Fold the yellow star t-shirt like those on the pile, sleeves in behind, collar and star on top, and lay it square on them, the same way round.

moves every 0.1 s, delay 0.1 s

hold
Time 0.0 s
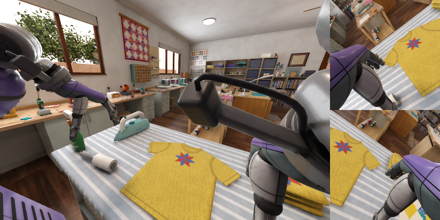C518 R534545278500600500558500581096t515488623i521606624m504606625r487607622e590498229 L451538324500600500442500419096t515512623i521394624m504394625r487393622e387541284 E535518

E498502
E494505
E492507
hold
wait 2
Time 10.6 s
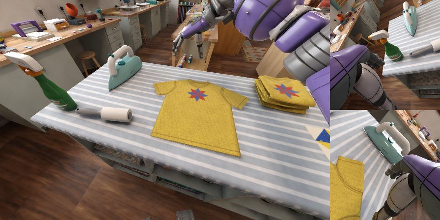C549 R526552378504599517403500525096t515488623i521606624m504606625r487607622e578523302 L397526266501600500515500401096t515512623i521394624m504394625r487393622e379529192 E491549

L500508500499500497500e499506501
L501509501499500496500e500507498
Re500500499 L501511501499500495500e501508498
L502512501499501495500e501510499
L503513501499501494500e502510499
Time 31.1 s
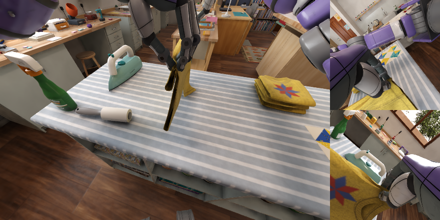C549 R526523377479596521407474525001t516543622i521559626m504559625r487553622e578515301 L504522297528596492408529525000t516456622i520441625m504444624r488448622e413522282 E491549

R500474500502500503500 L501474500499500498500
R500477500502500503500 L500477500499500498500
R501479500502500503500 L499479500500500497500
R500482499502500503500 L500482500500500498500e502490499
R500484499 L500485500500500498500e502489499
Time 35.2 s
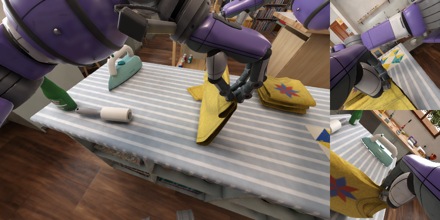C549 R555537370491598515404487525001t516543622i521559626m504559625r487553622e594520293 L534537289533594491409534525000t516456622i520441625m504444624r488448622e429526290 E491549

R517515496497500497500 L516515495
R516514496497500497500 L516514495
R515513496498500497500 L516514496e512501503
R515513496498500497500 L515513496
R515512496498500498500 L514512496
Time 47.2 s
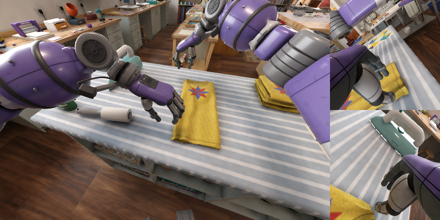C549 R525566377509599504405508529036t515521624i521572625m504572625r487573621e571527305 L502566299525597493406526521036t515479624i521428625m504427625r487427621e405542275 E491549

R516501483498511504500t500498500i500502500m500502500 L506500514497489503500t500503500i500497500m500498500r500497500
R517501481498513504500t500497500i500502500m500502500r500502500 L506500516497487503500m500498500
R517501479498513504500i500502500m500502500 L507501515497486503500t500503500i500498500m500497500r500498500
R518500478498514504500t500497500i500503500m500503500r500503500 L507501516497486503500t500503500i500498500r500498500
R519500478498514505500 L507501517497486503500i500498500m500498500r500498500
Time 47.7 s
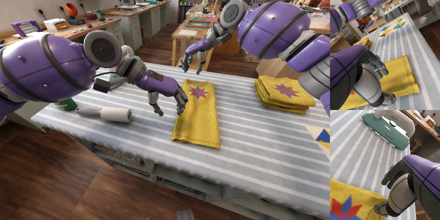C549 R533566367503600500412503548043t515518624i521575625m504576625r487576621e589530297 L505567306521597493402521499044t515482624i521424625m504424625r487424621e407538277 E491549

R519501478498515505500t500497500i500503500m500503500r500503500 L508501518497485503500t500503500i500497500m500497500r500497500
R519502478498516504500e531498473 L509501518497484503500
R518502477498516504500t500496500i500503500m500503500r500503500 L508501518496484503500t500503500i500497500m500497500r500497500
R517502477498516504500t500498500 L508502517496483503500
R516503477498516504500t500497500i500503500m500503500r500503500 L508503517497483502500t500503500i500497500m500497500r500497500e508488506
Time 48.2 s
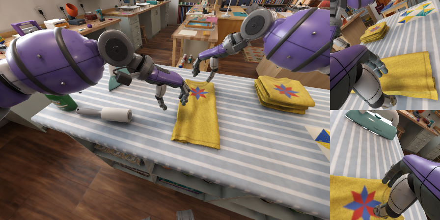C549 R542567356495600498429498570051t515514624i521580625m504580625r487580621e606531284 L509568316518598491405515471051t515486624i521420625m504420625r487420621e411534281 E491549

R515503478498516504500 L508503517498483502500m500498500
R514503479499516504500t500497500i500503500m500503500r500503500 L508502516498484502500t500503500i500497500m500497500r500497500
R512503481499516503500m500502500 L509502516497484502500
R510504482499515503500t500497500i500502500m500502500r500502500 L508503515497484502500t500502500i500498500m500498500r500498500
R509504483499515503500i500502500m500502500r501502500 L507504514498484502500t500502500i500498500m500498500r500498500
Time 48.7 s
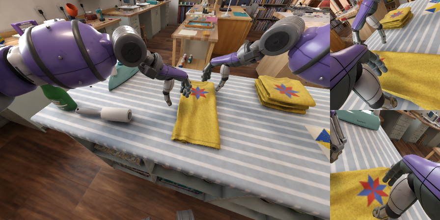C549 R549569345488599498452496588058t515511624i521583625m504584625r487584621e616531271 L513569324517598491418509444058t515490624i521417625m504416625r487416621e416528284 E491549

R507504484499515502500 L507504513499485502500
R504504485498515502500r500501500 L508504512499485502500
R502504487498514502500 L507504511499486502500e514492506
R500504488499514502500 L507504510499486502500e513491505
R499505489500513501500 L506505510499487501500
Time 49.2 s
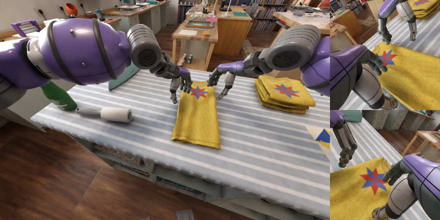C549 R551571337484599500477496597061t515509624i521585625m504585625r487586621e620530263 L517571330515599493435504424061t514491624i521415625m504415625r487415621e423525287 E491549

R497507491500512500500 L506506509500488501500
R497509492499511500500 L505509508500489501500
R497509492499511500500 L506509506500489500500
R498509493500510500500 L506510505500490500500
R498510494500509500500 L505509505500491500500
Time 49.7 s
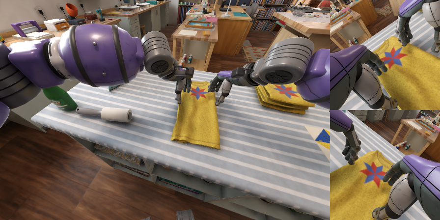C549 R550575333484599503498497600061t515509624i521585625m504585625r487586621e621531262 L520575334516599495452503412061t514491624i521415625m504415625r487415621e428525289 E491549

R498510495500508500500 L505509504500492500500
R498509495500507500500 L504510503501492500500
R498508496500506500500 L504509503501493500500
R499507497500506499500 L503507502500495499500
R499505498 L502504501500497499500
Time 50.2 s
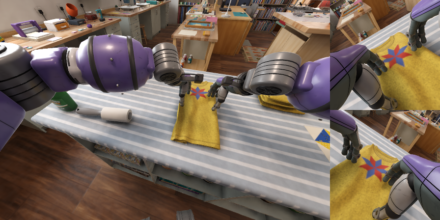C549 R549579331484599505511496599061t515509624i521585625m504585625r487586621e620533264 L522580337516599498465503406061t514491624i521415625m504415625r487415621e433528291 E491549

hold
hold
hold
R500502500 L500502500
R500506500 L501506500
R499509500 L501510500
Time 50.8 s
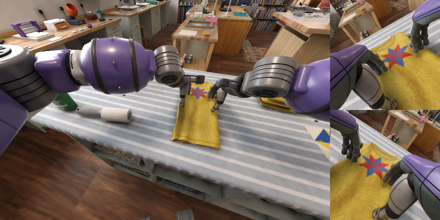C549 R549581330485599506513496599061t515509624i521585625m504585625r487586621e619533265 L522581337517599498466504406061t514491624i521415625m504415625r487415621e434529291 E491549

R499510501 L501511500
R499509501 L501509500
R500507500 L501507500
R500505500 L500505500
R500504500 L500504500
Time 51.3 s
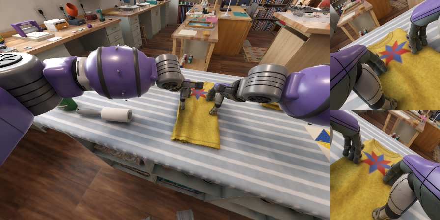C549 R549585330485599506513496599061t515509624i521585625m504585625r487586621e619535265 L523585337517599498466504406061t514491624i521415625m504415625r487415621e434532291 E491549

R499504500 L500504500
R499504500 L501504500
R499504500 L501504500t501500500
L501504500
Rt501500500
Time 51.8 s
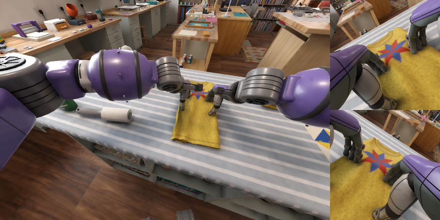C549 R549586331485599506513496599061t514509624i521585625m504585625r487586621e619535266 L523586337517599498466504406062t514492624i521415625m504415625r487415621e434533292 E491549

R500504500
Rt502499500
Lt502500501
L501504500
Lm500500501
Rm500499500
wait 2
Rt501504500i500498500r500495500 Lt501501500r500503500
R499503500t501512500i500494500m500497500r500494500 Lt501488499i500507499m500504499r500506500
Rt502519499i500490500m500495500 Lt502475497i499514499m500508499
Rt501519498i500490499m500494499r500496500 Lt503466493i499519497m500511498r500505500
